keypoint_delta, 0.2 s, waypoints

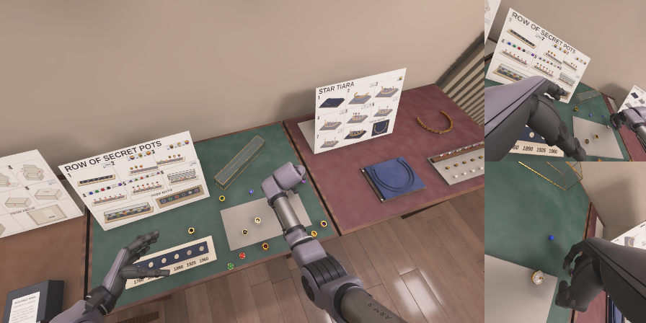R 222 851 369, 39 89 -26, 10 24 97, 12, tips 16 28 109, 23 65 110, 5 44 75, -11 40 67, -27 38 60. L -224 641 82, 83 43 35, 47 -22 -85, 96, tips 15 12 123, 26 -105 124, 5 -106 125, -16 -106 122, -40 -102 103. Base. Head -17 60. Camera 877, 0 87 50, 100 0 0

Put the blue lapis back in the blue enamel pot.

R466498515501504511508498521t500500500i500499500m500501499r500500500l500500500 L500500500500500500500500500t500500500 B500500500
